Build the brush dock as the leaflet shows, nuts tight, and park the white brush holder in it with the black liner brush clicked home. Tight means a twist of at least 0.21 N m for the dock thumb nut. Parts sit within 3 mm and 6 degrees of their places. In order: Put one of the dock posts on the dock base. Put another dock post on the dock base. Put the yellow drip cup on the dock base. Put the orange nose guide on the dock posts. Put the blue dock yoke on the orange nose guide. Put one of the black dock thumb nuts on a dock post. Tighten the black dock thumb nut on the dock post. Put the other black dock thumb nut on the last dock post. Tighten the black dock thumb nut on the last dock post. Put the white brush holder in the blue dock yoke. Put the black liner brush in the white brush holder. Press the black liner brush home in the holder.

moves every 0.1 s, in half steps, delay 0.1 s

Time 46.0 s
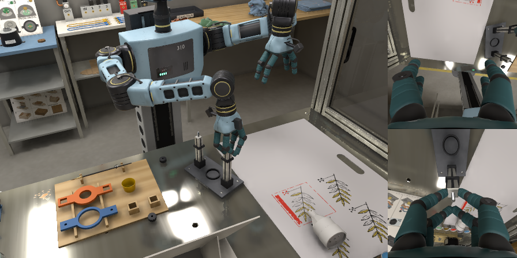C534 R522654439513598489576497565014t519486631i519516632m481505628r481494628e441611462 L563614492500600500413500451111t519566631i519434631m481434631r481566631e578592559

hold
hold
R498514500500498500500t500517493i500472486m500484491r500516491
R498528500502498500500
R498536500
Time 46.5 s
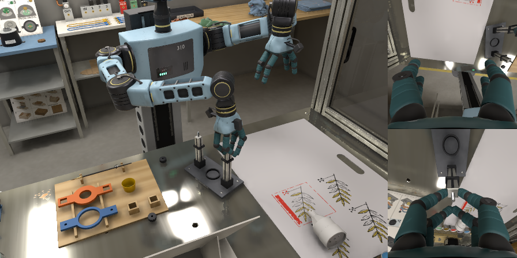C534 R522655439513598489575497566014t519486631i519516632m481505628r481494628e441611462 L563614492500600500413500451111t519566631i519434631m481434631r481566631e578592559

R498532500
R498520500
hold
hold
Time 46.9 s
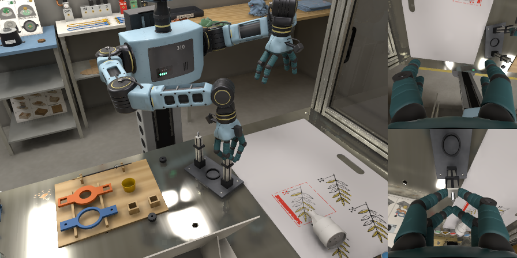C534 R522660439513599490575497566014t519486631i519516632m481505628r481494628e441614462 L563614492500600500413500451111t519566631i519434631m481434631r481566631e578592559

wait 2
Rt500512495i500479490m500489494r500512494
Rt500504498i500493497m500496498r500504498
Rt500499500i500501500m500501500r500499500
Rt500497500i500503500m500503500r500497500
Rt500495500i500505500m500505500r500495500
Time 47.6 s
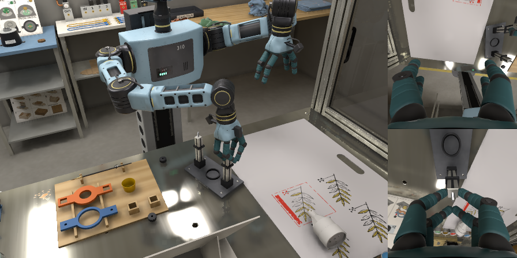C534 R522660439513599490575497566017t519484631i519518632m481507628r481493628e441614462 L563614492500600500413500451111t519566631i519434631m481434631r481566631e578592559

Rt500483500i500516499m500520502r500481502
Rt500480500i500518500m500525503r500475503
Rt500486500i500514499m500522502r500478502
Ri500507500m500514501r500486501
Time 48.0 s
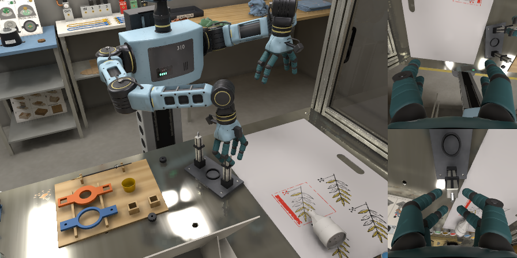C534 R522661439513599490575497566048t519467631i519532632m481525631r481475631e441614462 L563614492500600500413500451111t519566631i519434631m481434631r481566631e578592559

Rr500493500
R496494502m500504500
R496468502
R498436502
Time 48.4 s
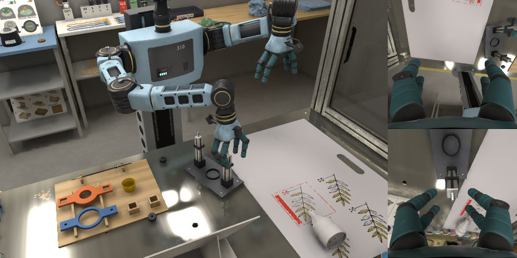C534 R522660439513599490575497566055t519465631i519536631m481534631r481466631e441614462 L563614492500600500413500451111t519566631i519434631m481434631r481566631e578592559

R498408502
R498398502
R498404502
R498422502
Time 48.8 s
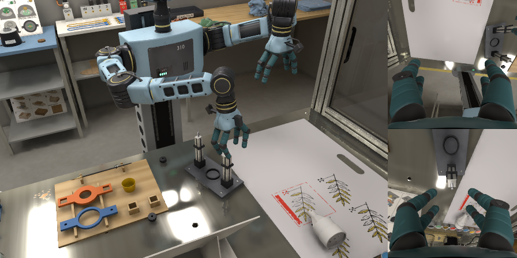C534 R522647439514599490575497566055t519465631i519536631m481535631r481465631e442607463 L563614492500600500413500451111t519566631i519434631m481434631r481566631e578592559

R496448502
R496472502
hold
hold
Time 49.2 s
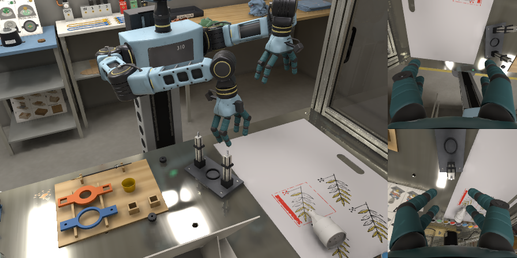C534 R522639439513599490575497566055t519465631i519536631m481535631r481465631e443603464 L563614492500600500413500451111t519566631i519434631m481434631r481566631e578592559

hold
hold
R498496502 L498494502
R498482502e502482500 L498482502e500484496
R498464502e500462500 L496464502e500466496
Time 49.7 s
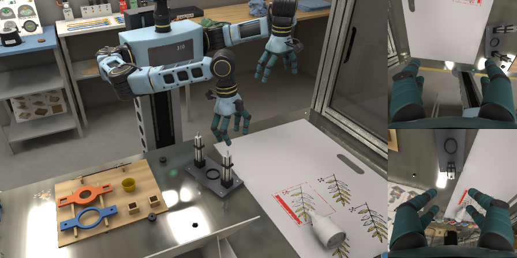C534 R522638439513599490575497566055t519465631i519536631m481535631r481465631e443603464 L564613492500600500413500451111t519566631i519434631m481434631r481566631e578592559

R496444500e500444500 L496444502e500446496
R496434500e502436502 L496432502e498436496
R496428500e504434502 L496428502e496434496
R498432502e504438502 L498432500e496436496
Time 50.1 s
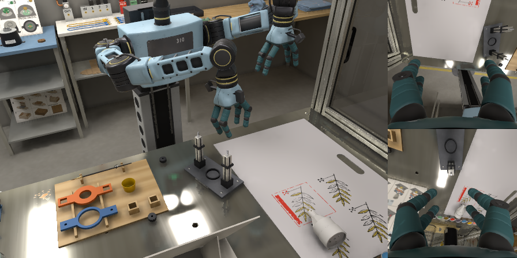C534 R522628439513599490575497566055t519465631i519536631m481535631r481465631e443593464 L563604492500600500413500451111t519566631i519434631m481434631r481566631e578583559

R498446502e502444500 L498446500e500444498
R498464502 L498464500e500460498
hold
hold
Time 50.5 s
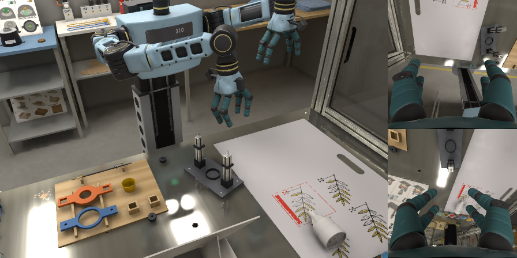C534 R522621439513599490575497566055t519465631i519536631m481535631r481465631e443586464 L563597492500600500413500451111t519566631i519434631m481434631r481566631e578575559

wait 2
R496498502
hold
R488504501 L496498502
R466520502500498500500
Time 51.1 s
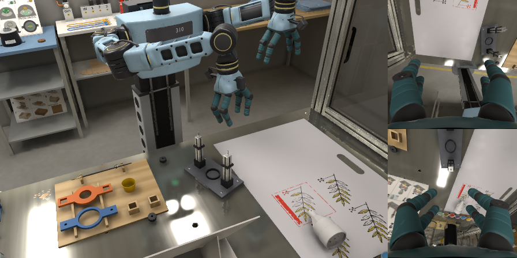C534 R522621439513599490575497566055t519465631i519536631m481535631r481465631e443586463 L563597492500600500413500451111t519566631i519434631m481434631r481566631e578575559

R440538502500496500500
R410556502502494502500
R390570503504494504500
R376578504504492506500
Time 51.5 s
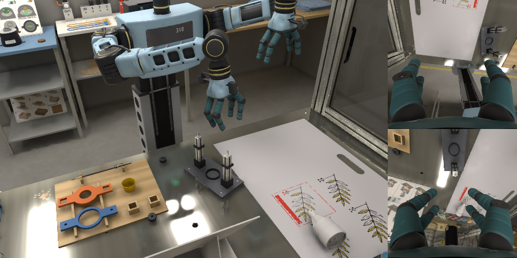C534 R513627439513599490574497568055t519465631i519536631m481535631r481465631e430591459 L564597492500600500413500451111t519566631i519434631m481434631r481566631e578575559

R370582505507492508500
R370584505507490508500
R368586507507490508500
R368588507507490510500
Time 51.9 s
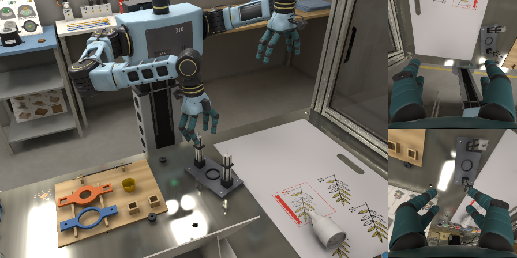C534 R493640439511599493570497571055t519465631i519536631m481535631r481465631e410598457 L563597492500600500413500451111t519566631i519434631m481434631r481566631e578575559

R368586507507490510500
R368586505507488510500
R370586505507488510500
R370586505505488510500
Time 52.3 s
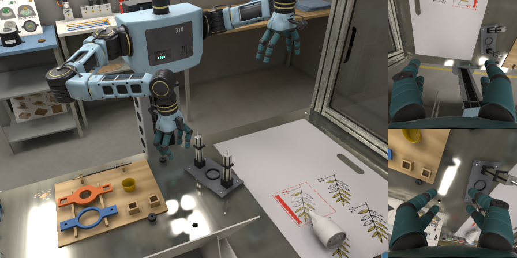C534 R473654440507600496566498575055t519465631i519536631m481535631r481465631e392603461 L563597492500600500413500451111t519566631i519434631m481434631r481566631e578575559

R372584507505490508500
R374582506505492508500
R382576506504492506500
R394568505502494506500
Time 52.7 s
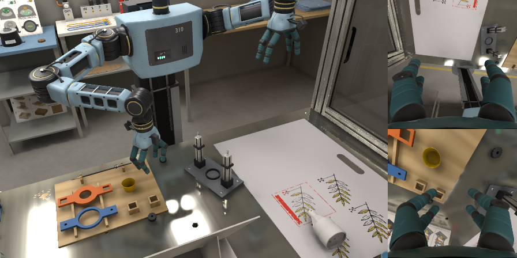C534 R455667441504600498562499578055t519465631i519536631m481535631r481465631e380604466 L563597491500600500413500451111t519566631i519434631m481434631r481566631e578575559

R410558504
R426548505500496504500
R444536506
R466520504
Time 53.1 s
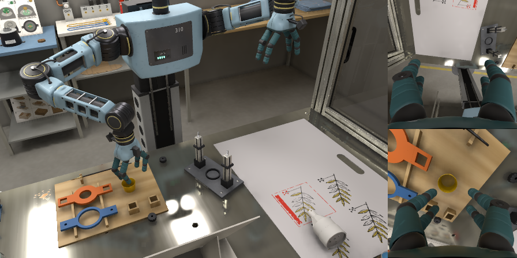C534 R439677441502600500560499580055t519465631i519536631m481535631r481465631e371604473 L563597491500600500413500451111t519566631i519434631m481434631r481566631e578575559

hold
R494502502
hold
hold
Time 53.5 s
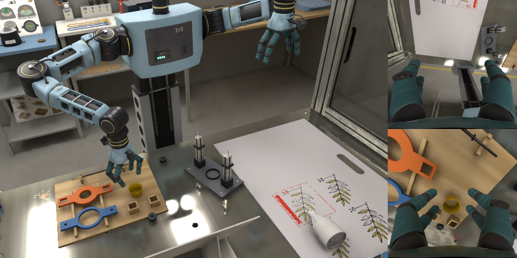C534 R435680441501600500559500581055t519465631i519536631m481535631r481465631e369604475 L563597491500600500413500451111t519566631i519434631m481434631r481566631e578575559

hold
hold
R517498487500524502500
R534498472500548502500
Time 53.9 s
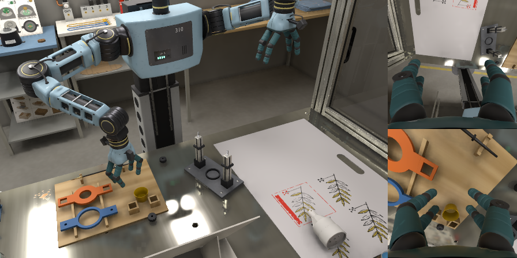C534 R435680441501600500559500580055t519465631i519536631m481535631r481465631e369604474 L563597491500600500413500451111t519566631i519434631m481434631r481566631e578575559

R546498463500566502500e550512463
R548498463500570502500e550510465
R542498467500564500500
R536498474498552500500
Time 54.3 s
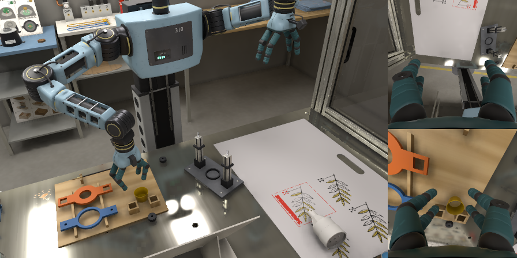C534 R441680436500600500580500560055t519465631i519536631m481535631r481465631e375606470 L563597491500600500413500451111t519566631i519434631m481434631r481566631e578575559

R523498482498532500500
hold
R504498498
R502498502500502500500
